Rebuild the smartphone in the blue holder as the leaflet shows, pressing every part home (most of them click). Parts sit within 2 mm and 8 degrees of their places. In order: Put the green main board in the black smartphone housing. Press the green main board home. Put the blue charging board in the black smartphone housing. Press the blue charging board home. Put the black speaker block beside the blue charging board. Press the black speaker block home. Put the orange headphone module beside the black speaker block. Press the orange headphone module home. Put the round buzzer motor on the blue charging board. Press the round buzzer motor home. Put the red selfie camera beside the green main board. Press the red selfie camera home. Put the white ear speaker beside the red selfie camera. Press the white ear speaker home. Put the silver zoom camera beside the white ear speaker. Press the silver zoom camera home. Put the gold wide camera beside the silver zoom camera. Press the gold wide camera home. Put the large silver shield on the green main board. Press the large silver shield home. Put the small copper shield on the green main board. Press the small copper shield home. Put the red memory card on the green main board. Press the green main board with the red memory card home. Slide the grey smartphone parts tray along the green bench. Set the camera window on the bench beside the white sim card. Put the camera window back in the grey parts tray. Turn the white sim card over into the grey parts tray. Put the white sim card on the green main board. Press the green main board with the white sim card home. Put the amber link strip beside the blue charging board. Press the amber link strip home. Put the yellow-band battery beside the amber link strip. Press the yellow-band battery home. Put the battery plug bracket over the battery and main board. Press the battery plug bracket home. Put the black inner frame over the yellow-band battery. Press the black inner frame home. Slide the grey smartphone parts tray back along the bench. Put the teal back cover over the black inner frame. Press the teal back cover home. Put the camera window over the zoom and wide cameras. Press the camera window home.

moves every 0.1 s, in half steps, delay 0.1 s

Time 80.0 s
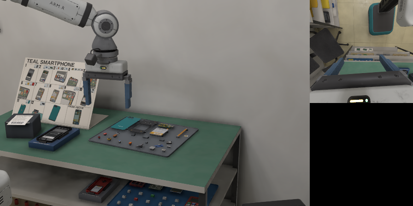C518 R469599558500600501404500528110e383511540

hold
B503500499
B510500496
B520500491
B529499484
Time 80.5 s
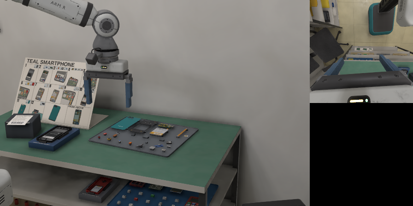C518 R470599562500600501404500528110e384511544

B537499478
B544499475
R500500500 B548499472
B550499469
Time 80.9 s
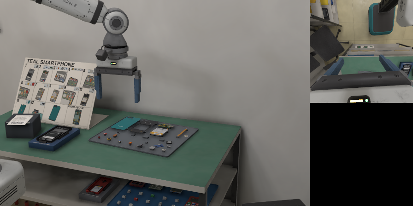C518 R477599574500600501405500532110e391511560

B549498468
B546498469
B541498473
B533497477
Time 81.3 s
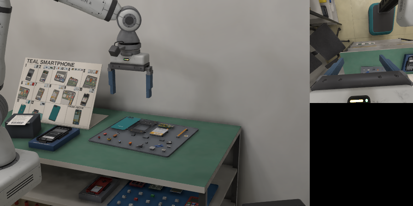C518 R486599586500600500408500538110e398511577

B525497483
B515496492
R500500500
hold
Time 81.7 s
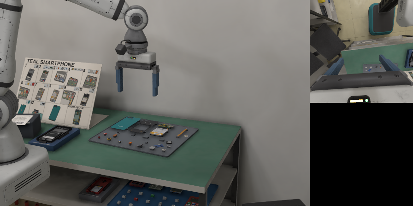C518 R489599589500600500409500541110e401511583

hold
hold
hold
hold
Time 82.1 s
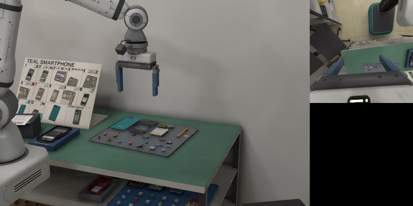C518 R489599588500600501409500541110e401511583

R500502500 B500500500
R500512500e500512500
R500528500e500530500
R500542500e500542500
